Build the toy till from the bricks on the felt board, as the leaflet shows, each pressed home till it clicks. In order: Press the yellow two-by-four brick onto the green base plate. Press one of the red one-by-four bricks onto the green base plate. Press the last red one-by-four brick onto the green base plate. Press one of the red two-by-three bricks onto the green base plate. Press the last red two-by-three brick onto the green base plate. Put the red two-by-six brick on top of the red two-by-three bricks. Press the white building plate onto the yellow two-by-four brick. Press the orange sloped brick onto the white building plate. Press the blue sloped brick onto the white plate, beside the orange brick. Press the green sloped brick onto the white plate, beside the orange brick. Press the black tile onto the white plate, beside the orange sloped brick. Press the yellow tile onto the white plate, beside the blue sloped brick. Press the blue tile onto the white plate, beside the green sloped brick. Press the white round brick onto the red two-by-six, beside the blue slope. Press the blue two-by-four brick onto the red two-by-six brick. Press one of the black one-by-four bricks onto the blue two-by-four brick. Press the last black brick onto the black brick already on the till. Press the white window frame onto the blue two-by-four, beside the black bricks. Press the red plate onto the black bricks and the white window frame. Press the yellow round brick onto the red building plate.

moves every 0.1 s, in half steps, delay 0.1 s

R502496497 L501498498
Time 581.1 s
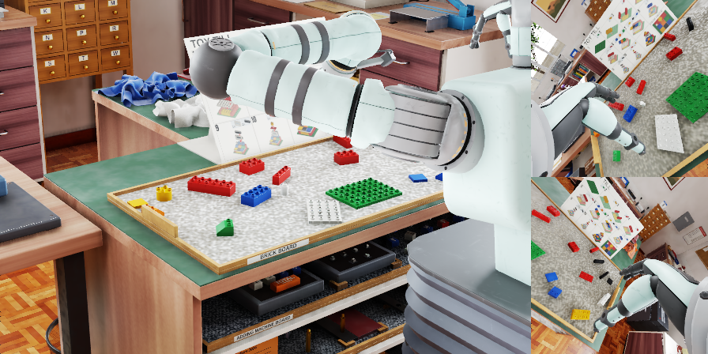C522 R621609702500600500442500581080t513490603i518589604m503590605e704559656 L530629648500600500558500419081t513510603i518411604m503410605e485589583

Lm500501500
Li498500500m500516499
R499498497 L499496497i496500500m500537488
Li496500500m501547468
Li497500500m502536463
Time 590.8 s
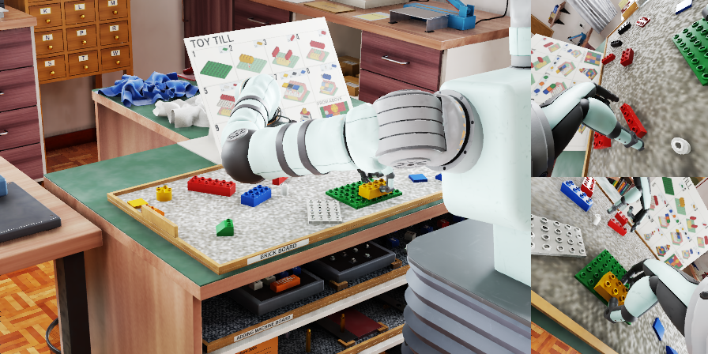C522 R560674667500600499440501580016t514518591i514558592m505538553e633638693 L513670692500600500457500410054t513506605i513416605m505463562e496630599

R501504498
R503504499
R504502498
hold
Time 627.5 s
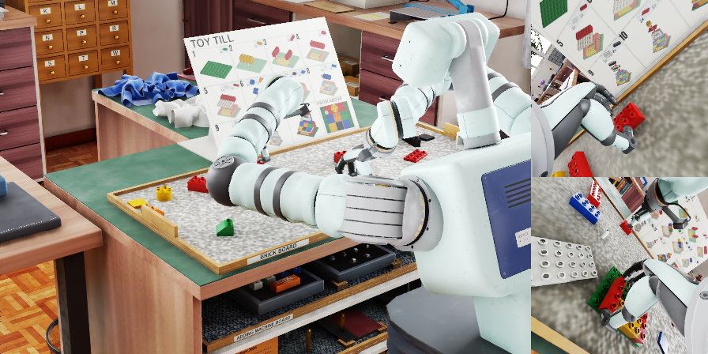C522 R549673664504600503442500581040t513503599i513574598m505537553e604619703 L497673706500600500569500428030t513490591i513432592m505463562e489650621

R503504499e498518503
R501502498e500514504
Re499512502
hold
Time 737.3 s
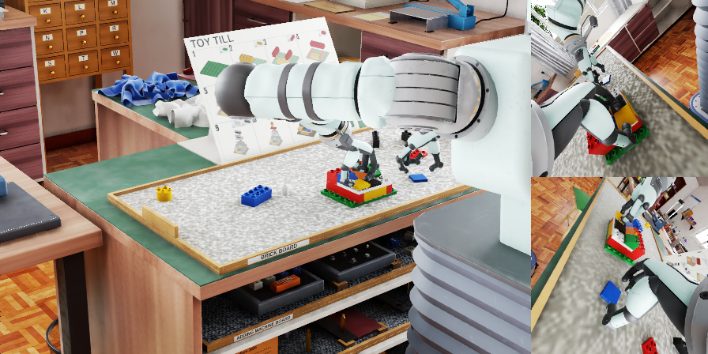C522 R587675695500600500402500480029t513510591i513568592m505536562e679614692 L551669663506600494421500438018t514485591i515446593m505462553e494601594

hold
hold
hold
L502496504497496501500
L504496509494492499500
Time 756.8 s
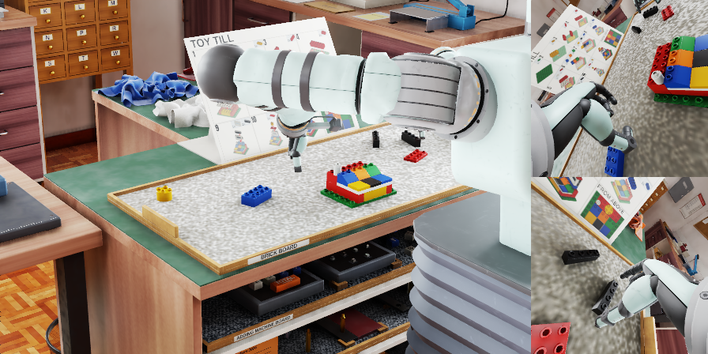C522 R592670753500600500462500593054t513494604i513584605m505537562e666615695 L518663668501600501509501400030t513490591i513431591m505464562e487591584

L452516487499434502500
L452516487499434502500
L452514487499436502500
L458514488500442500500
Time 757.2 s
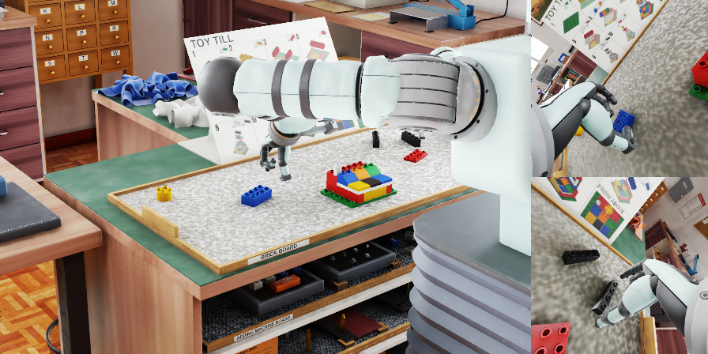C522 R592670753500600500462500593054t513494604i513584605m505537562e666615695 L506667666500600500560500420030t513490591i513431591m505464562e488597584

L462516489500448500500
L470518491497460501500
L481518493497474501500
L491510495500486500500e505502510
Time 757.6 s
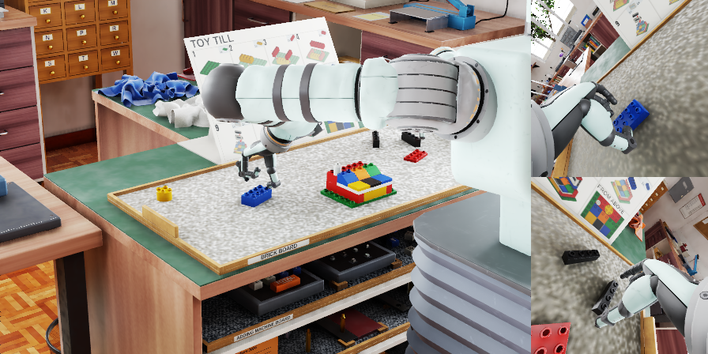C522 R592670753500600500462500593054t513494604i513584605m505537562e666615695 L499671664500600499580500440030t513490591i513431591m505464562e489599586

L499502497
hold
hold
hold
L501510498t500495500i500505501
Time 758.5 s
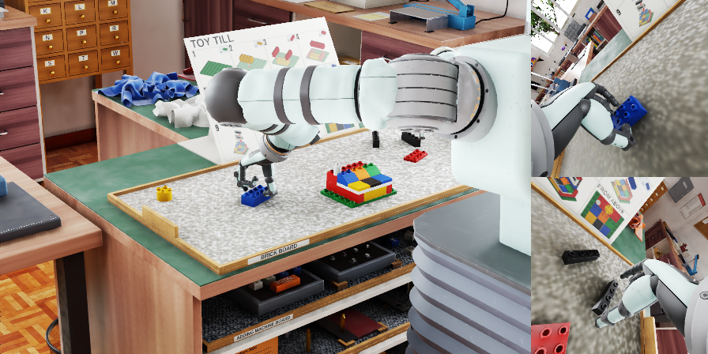C522 R592670753500600500462500593054t513494604i513584605m505537562e666615695 L499676664500600500583500444023t513485591i513436592m505464562e490602588

Lt500498500i500505500
Li500505500
Lt500498500i500505500
Lt500500499i500502499
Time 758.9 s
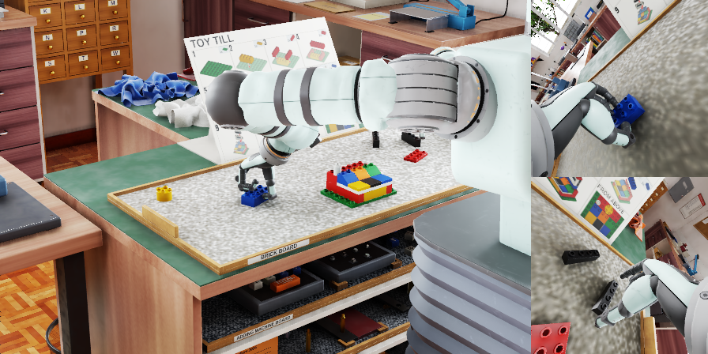C522 R592670753500600500462500593054t513494604i513584605m505537562e666615695 L499677664500600500583500444018t513483591i514442592m505464562e490603588

Lt500497499i500503498m500500498
Lt500495498i501505497m500500497
hold
L502490497t501494499i501507498m500500497
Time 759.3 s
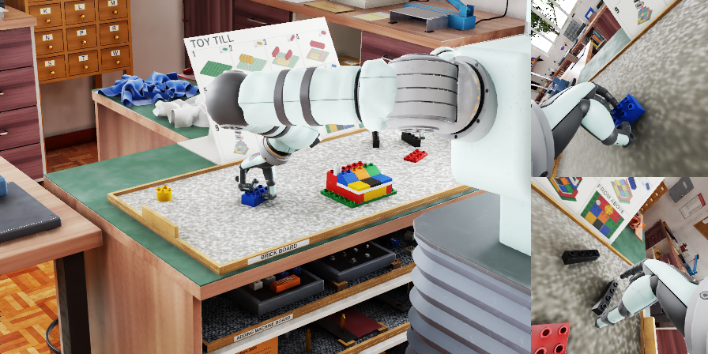C522 R592670753500600500462500593054t513494604i513584605m505537562e666615695 L499677664500600500583500444017t514482590i514442591m505464561e490603588

L502484497m500500497
L501474498i501508498
L503464499500502500500m500500497
L520458505500504500500
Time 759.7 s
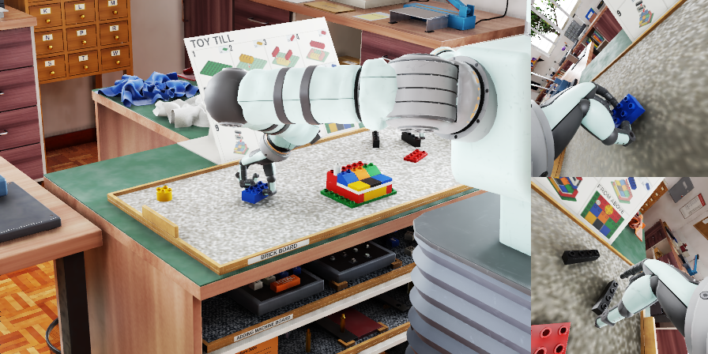C522 R592670753500600500462500593054t513494604i513584605m505537562e666615695 L499673664500600500582500443016t514482591i514442592m506464557e490600587

L541456513500508500500
L566456522500512500500m500500498
L583456530500514500500
L591456532500516500500e529478553
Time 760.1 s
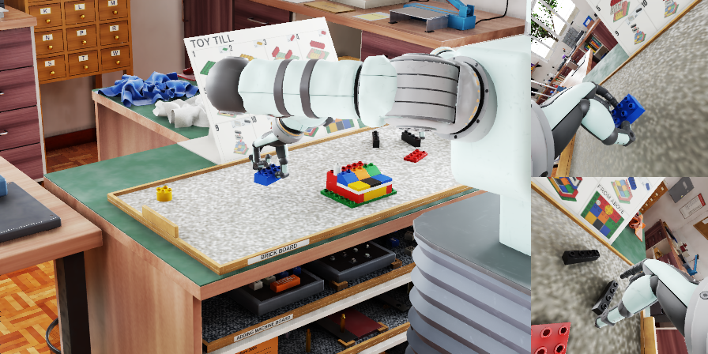C522 R592670753500600500462500593054t513494604i513584605m505537562e666615695 L510664668500600500578501438016t514482591i514442592m506464554e492596593

L593458531500518500500m500499499
L593474531498518499500
L591490532500516500500
L583496530500516500500
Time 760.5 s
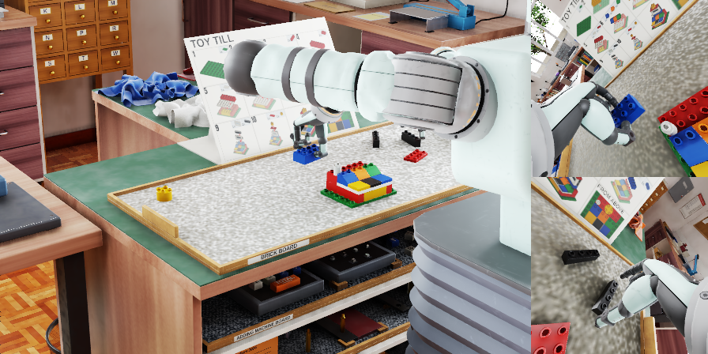C522 R592670753500600500462500593054t513494604i513584605m505537562e666615695 L531658676499600500569500428017t514482591i514442592m506463553e501594606

L572496523501514498500
L555496517501510498500
L538500511500508500500
L520510503
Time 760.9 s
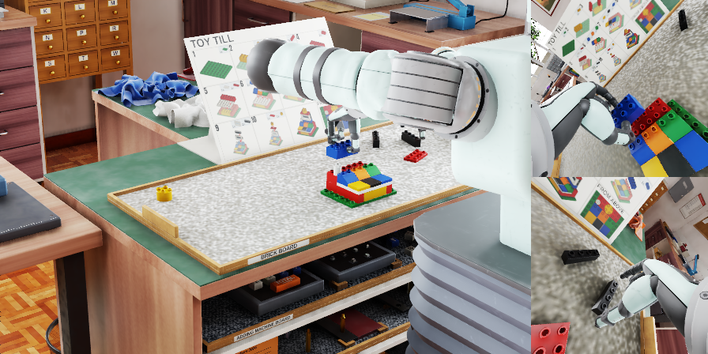C522 R592670753500600500462500593054t513494604i513584605m505537562e666615695 L545658681499600500562500422017t514482591i514442592m506463553e508595613

L506520499
L499524497503500499500
L499522497
L499512497
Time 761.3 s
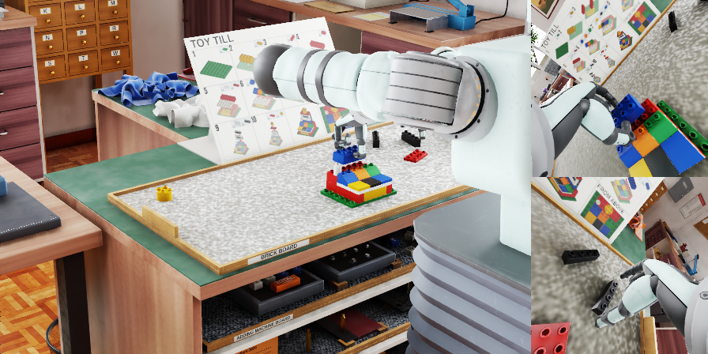C522 R592670753500600500462500593054t513494604i513584605m505537562e666615695 L547662682499600500561500421017t514482591i514442592m506463553e509598613

hold
Lt499495498
hold
hold
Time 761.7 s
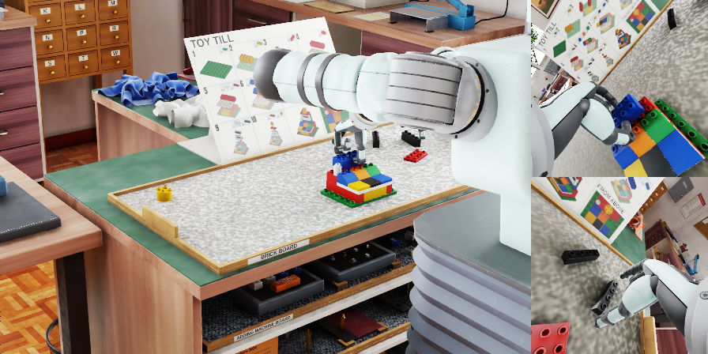C522 R592670753500600500462500593054t513494604i513584605m505537562e666615695 L547664682499600500561501421017t514482591i514442592m506463553e509599613

L500498493498502499500
L500500488499504497500
L500500488499502497500
L500500493
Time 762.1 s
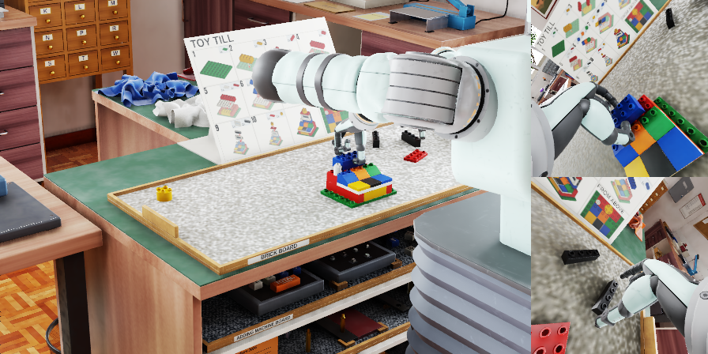C522 R592670753500600500462500593054t513494604i513584605m505537562e666615695 L547664681501600500560499420017t514482591i514442592m506463553e508600612

L499502497
L499504497
L499504497
R499496497
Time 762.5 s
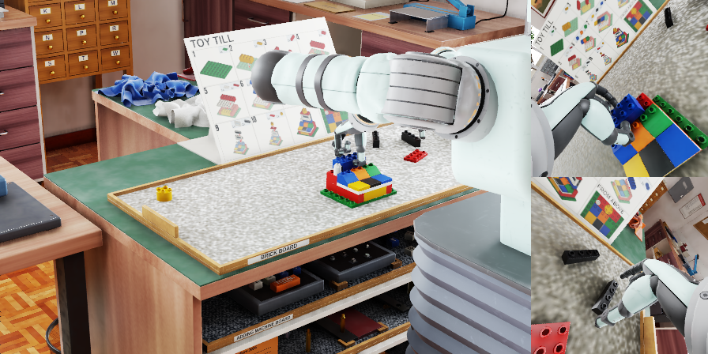C522 R592670753500600500462500593054t513494604i513584605m505537562e666615695 L547665681501600499560499420017t513481591i514442592m506463553e508600612

hold
hold
L499496497
L499492497
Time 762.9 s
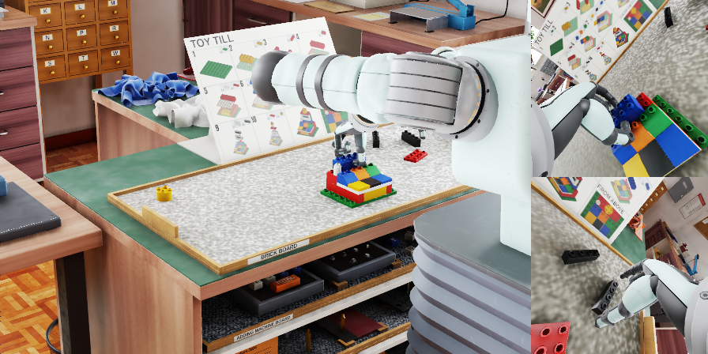C522 R592670753500600500462500593054t513494604i513584605m505537562e666615695 L547665681501600499560499420017t513481591i514442592m506463553e508600612

L499494497504496505500
L500496496509494508500
L501498494507496507500
L500500496
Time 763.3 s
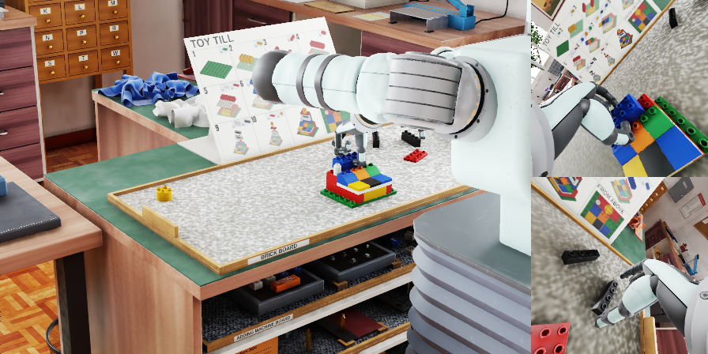C522 R592670753500600500462500593054t513494604i513584605m505537562e666615695 L547665681497600503562504422017t513481591i514442592m506463553e509600612

L499504497
L499506497
hold
hold
L499498497t500496499i501506498
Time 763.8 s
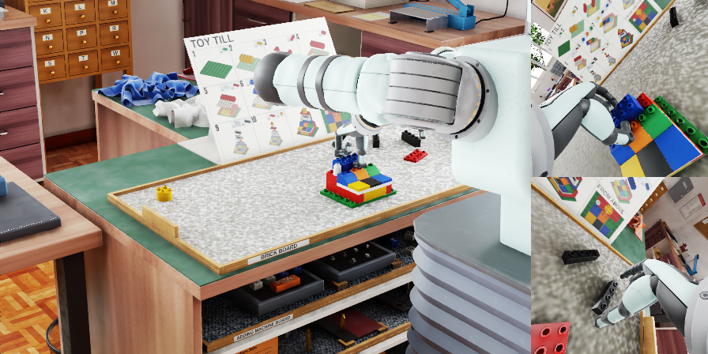C522 R592670753500600500462500593054t513494604i513584605m505537562e666615695 L547665680496600503562505422017t513481591i514442592m506463553e509601613

L499496497t500499499i500502499
Lt500501500i500499500
L499496497t500502500i500499500
Lt500502500i500498500
L499492497t500503500i500498500
L499472497t499505500i499494500m500500501e499478502
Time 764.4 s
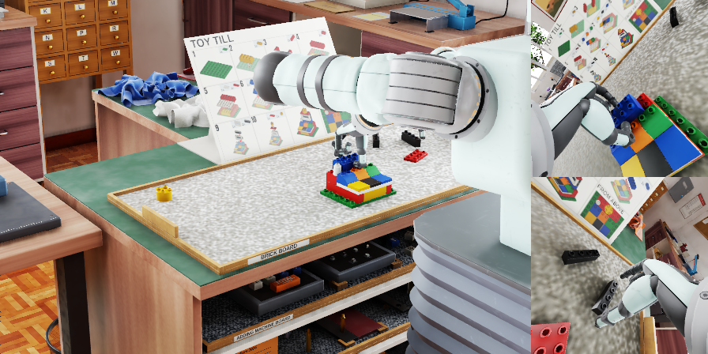C522 R592670753500600500462500593054t513494604i513584605m505537562e666615695 L547665680496600503562505422019t513483591i514440592m506463553e509600613

L497458501498500499500t499503500i499495500m500501505
L485474517489500491500t500501500m500501506
L474500531483500485500i500500499m500501506
L479512522488500488500m500500505
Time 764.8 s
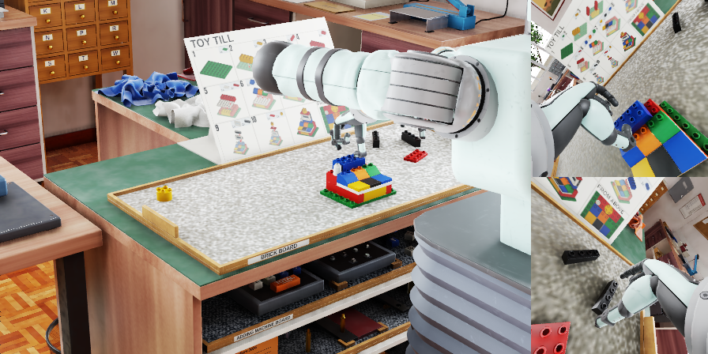C522 R592670753500600500462500593054t513494604i513584605m505537562e666615695 L545660683501600498563498422025t513487591i513435592m506464558e509597613

L491514506
L498516499
L502518497
L501522494
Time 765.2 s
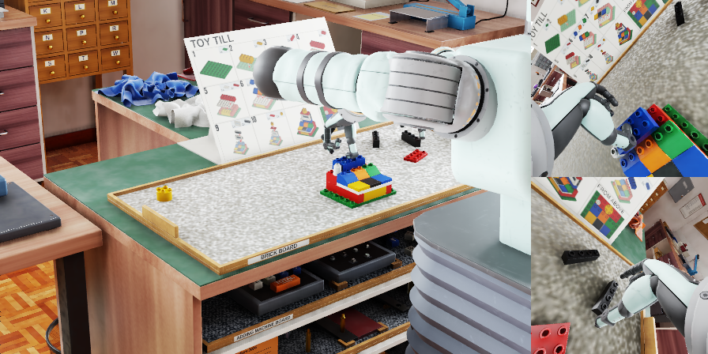C522 R592670753500600500462500593054t513494604i513584605m505537562e666614695 L543663686504600494562493422024t513486590i513436591m506464562e509599613

L500530496
hold
L496520495t502501501
L496500495
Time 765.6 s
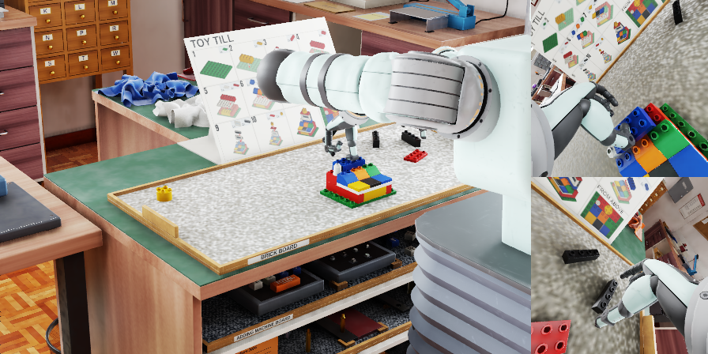C522 R592670752500600500462499593054t513494604i513584605m505537562e666615695 L543664685505600494562492422023t512485589i513436591m506464562e510600613

L498480496t502502502
L499476497
Lt501501501
Lt500500499
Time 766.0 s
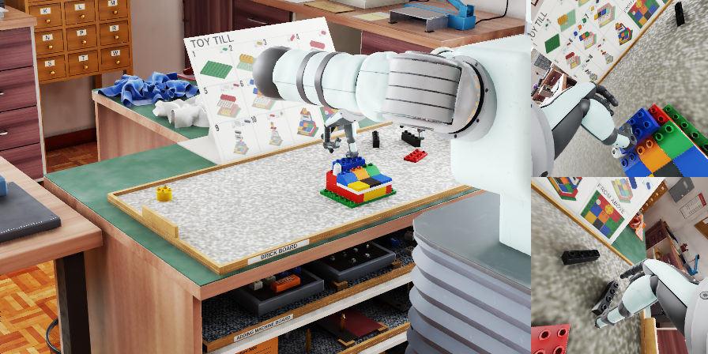C522 R592670753500600500462500593054t513494604i513584605m505537562e666615695 L543662686505600494562492422024t514487591i513436591m506464562e509598613

hold
R499500497t500503500i500496500 L499496497t499502499i500497500
R499512497t500506497i500494497 L498492499t499503500i500496500
R500522496498502499500i500494496 L494488499
